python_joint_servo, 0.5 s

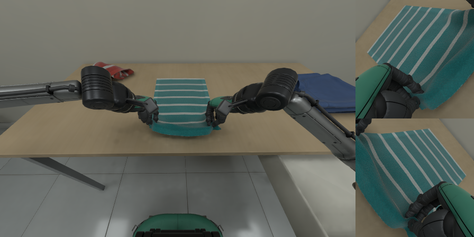R joints 50 51 -34 133 54 -88 34, 455 -127 865, -6 1 -100, 91 42 -5, 0, tips 14 45 122, 24 57 126, 3 60 126, -13 50 122, -27 52 109. L joints 114 58 -101 131 65 -64 58, 459 99 864, -6 0 -100, -92 38 6, 0, tips 16 -52 119, 26 -61 127, 4 -47 122, -12 -48 122, -28 -50 109. Torso joints 160. Base. Head 0 35. Camera 189 0 1197, 66 0 -75, 0 -100 0
right.servo_j([0.880, 0.883, -0.602, 2.321, 0.936, -1.534, 0.591])
right.gripper.move(0.000)
right.move_thumb(0.014, 0.045, 0.122)
right.move_index(0.024, 0.057, 0.126)
right.move_middle(0.003, 0.060, 0.126)
right.move_ring(-0.013, 0.050, 0.122)
right.move_little(-0.027, 0.052, 0.109)
left.servo_j([1.981, 1.019, -1.760, 2.292, 1.131, -1.113, 1.017])
left.gripper.move(0.000)
left.move_thumb(0.016, -0.052, 0.119)
left.move_index(0.026, -0.061, 0.127)
left.move_middle(0.004, -0.047, 0.122)
left.move_ring(-0.012, -0.048, 0.122)
left.move_little(-0.028, -0.050, 0.109)
torso.move(0.160)
base.move(0.000, 0.000, 0.000)
head.move(0.000, 0.612)

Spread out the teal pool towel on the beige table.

right.servo_j([0.828, 0.889, -0.629, 2.300, 0.900, -1.485, 0.579])
right.move_thumb(0.019, 0.073, 0.107)
right.move_index(0.020, 0.038, 0.117)
right.move_middle(0.005, 0.046, 0.120)
left.servo_j([1.925, 1.006, -1.787, 2.273, 1.079, -1.086, 1.028])
left.move_thumb(0.020, -0.072, 0.107)
left.move_index(0.020, -0.035, 0.116)
left.move_middle(0.004, -0.045, 0.121)
